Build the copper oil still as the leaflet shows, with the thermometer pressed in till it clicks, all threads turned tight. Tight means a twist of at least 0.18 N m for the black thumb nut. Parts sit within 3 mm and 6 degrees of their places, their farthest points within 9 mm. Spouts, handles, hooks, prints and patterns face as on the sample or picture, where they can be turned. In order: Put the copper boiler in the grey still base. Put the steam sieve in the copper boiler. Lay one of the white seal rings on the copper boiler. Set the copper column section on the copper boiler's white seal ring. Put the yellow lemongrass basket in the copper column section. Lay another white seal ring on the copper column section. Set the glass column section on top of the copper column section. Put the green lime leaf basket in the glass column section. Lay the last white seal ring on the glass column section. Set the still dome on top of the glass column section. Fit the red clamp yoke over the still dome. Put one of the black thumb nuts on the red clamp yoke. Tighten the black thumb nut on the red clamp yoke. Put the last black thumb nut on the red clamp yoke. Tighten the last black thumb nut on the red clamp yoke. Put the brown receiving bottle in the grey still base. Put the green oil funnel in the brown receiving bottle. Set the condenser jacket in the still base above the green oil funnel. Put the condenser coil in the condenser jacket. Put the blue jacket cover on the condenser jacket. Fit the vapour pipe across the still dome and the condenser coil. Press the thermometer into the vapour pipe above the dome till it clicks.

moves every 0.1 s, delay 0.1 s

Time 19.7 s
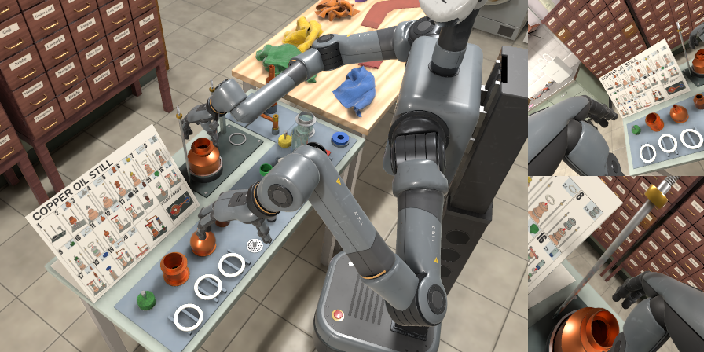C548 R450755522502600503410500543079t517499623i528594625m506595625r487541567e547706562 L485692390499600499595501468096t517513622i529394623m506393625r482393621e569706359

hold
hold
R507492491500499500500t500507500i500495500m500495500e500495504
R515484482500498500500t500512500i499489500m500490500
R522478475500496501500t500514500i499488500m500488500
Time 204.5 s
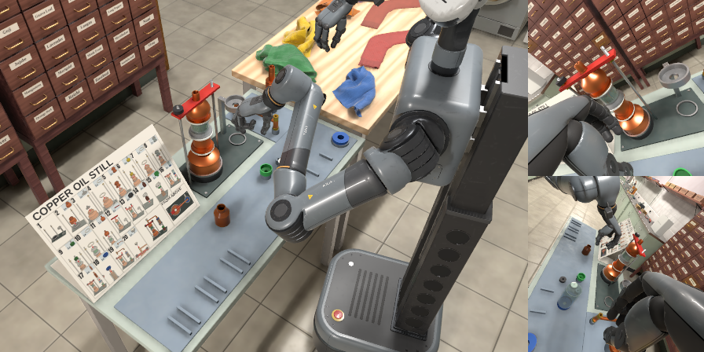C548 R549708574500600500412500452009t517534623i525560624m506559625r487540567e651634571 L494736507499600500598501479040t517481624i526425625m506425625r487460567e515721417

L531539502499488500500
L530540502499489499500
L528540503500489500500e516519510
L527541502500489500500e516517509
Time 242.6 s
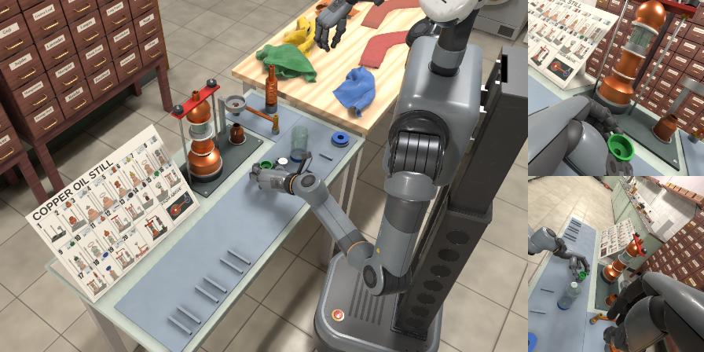C548 R549708574500600500412500452009t517534623i525560624m506559625r487540567e651634571 L499776513485550585599502516035t517481623i526429625m506429625r487459559e568746397

L486474524e472501516
L481484534e470504528
L479490540r500498499e473505537
L483490542e477504539
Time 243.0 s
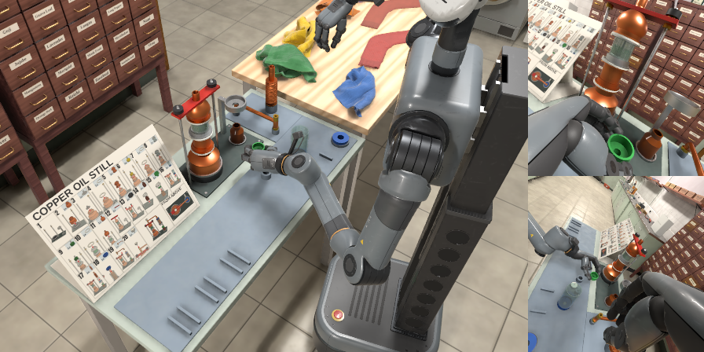C548 R549708574500600500412500452009t517534623i525560624m506559625r487540567e651634571 L491768527485550585599501516035t517481623i526429625m506429625r487458557e555748408

L485489542500499499500e479502540
L486489541e480499541
L483491540
L478497535
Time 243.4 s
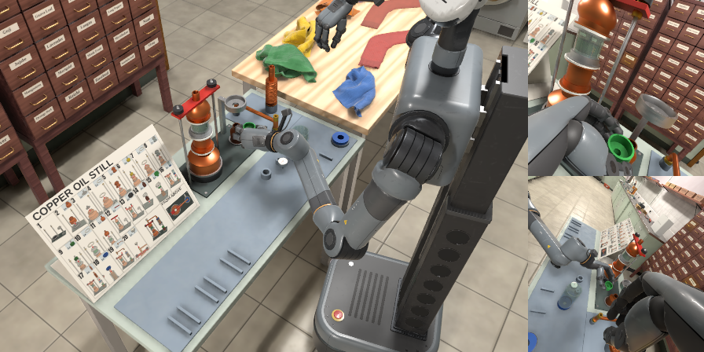C548 R549708574500600500412500452009t517534623i525560624m506559625r487540567e651634571 L485764543485550585599500517035t517481623i526429625m506429625r486457556e548748421

L477501527
L480503517
L486502509
L494501503
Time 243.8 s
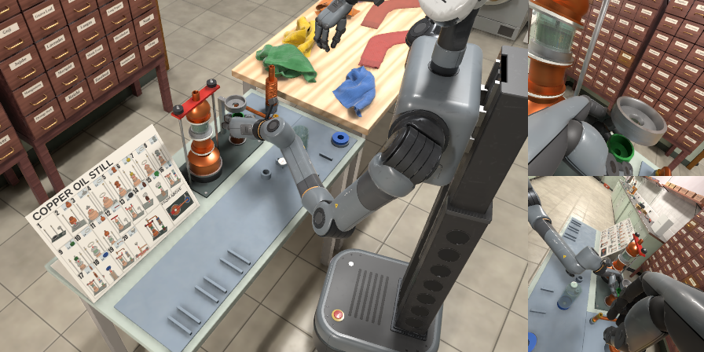C548 R549708574500600500412500452009t517534623i525560624m506559625r487540567e651634571 L475765554485550585599500517035t517481623i526429625m506429625r486457556e542745436

hold
hold
L499500500
L499503500e497498499
L500505499
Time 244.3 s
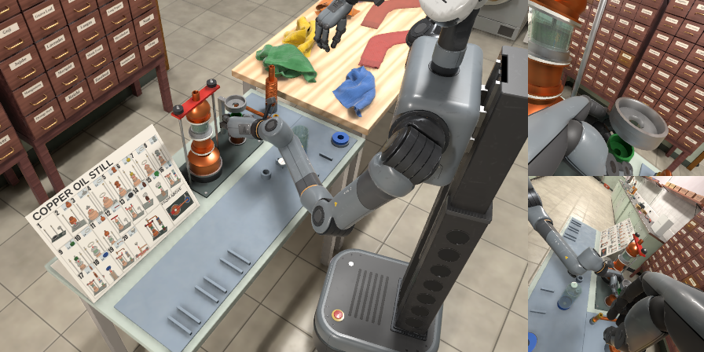C548 R549708574500600500412500452009t517534623i525560624m506559625r487540567e651634571 L474765555485550585599500517035t517481623i526429625m506429625r486457556e542745437

L500506499499500501500
L500506499
L500505500
L500505500
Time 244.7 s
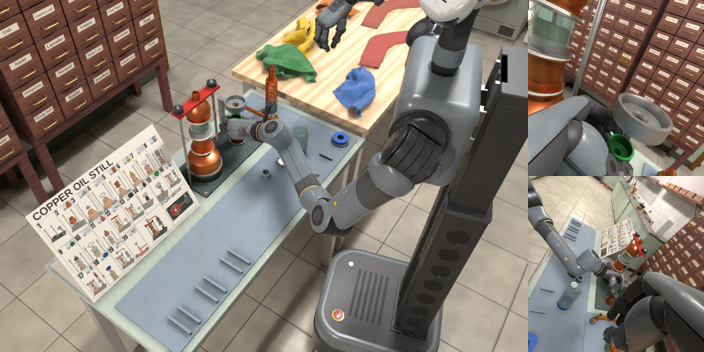C548 R549708574500600500412500452009t517534623i525560624m506559625r487540567e651633571 L474767554485551585599501517035t517481623i526429625m506429625r486457556e542745437

L500505500
L500506500
L500506500
L500505499
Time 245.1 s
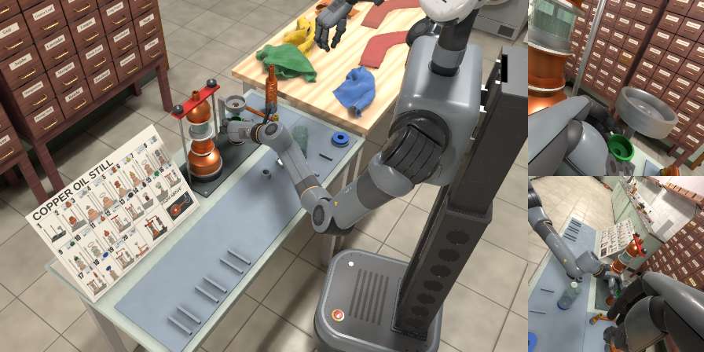C548 R549708574500600500412500452009t517534623i525560624m506559625r487540567e651633571 L474770555485551585599501517035t517481623i526429625m506429625r486457556e543745437

L500504500
L500503500
hold
Lt499489498m500505498
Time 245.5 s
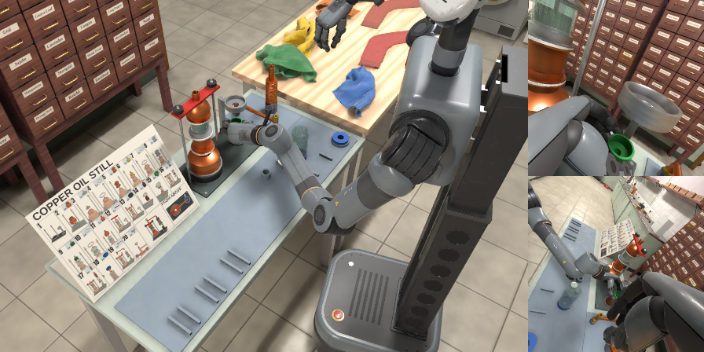C548 R549708574500600500412500452009t517534623i525560624m506559625r487540567e651633571 L474771554485550585599501517035t517481623i526429625m506429625r486457556e543745437

hold
L500501500t499492499i500504500m500503499
Lt500498500i500501500m500501500
Lt500501500i500499500m500499500
Lt500501500i500499500m500499500
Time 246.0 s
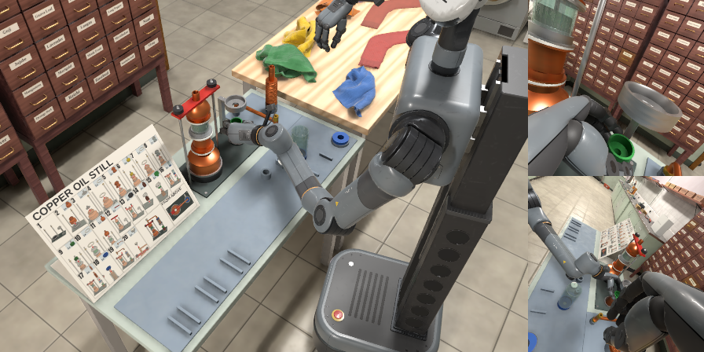C548 R549708574500600500412500452009t517534623i525560624m506559625r487540567e651633571 L474771554485550585599501517036t517481624i526428625m506429625r486457556e543745437

Lt500502500i500498500m500498500
Lt500502500i500497500m500497500
Lt500505500i501494500m500493500r500501502
Lt500503500r500502506
